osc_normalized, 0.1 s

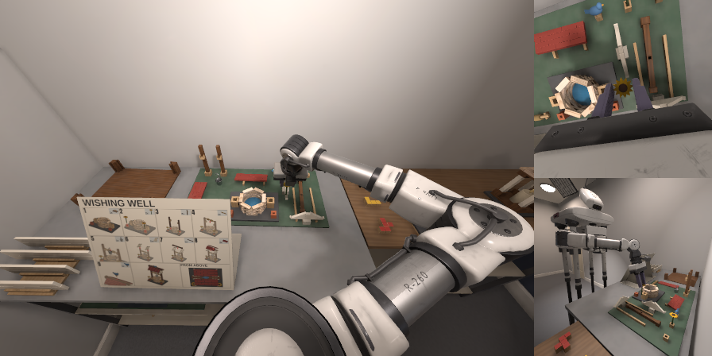R 733 -63 147, 34 0 -94, -1 -100 0, 33. Base. Camera 252 2 642, 72 2 -70, 3 -100 0

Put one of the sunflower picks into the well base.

[-0.124, 0.085, 0.009, 0.008, 0.005, -0.002, 0.46, 0.000, 0.000, 0.000]
